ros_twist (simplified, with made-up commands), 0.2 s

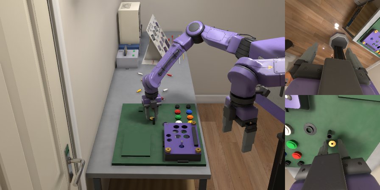R 456 -464 42, 0 0 -100, 100 -10 0, 35. L 439 242 392, 0 0 -100, 0 -100 0, 94. Base. Camera 939 897 982, -27 -83 -49, -95 32 -2

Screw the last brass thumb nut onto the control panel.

right_twist: {linear: {x: -0.002, y: 0.000, z: -0.034}, angular: {x: 0.00, y: 0.00, z: 0.00}}
right_gripper: {position: 0.035}
left_twist: {linear: {x: 0.000, y: 0.000, z: 0.000}, angular: {x: 0.00, y: 0.00, z: 0.00}}
left_gripper: {position: 0.094}
cmd_vel: {linear: {x: 0.000, y: 0.000}, angular: {z: 0.00}}
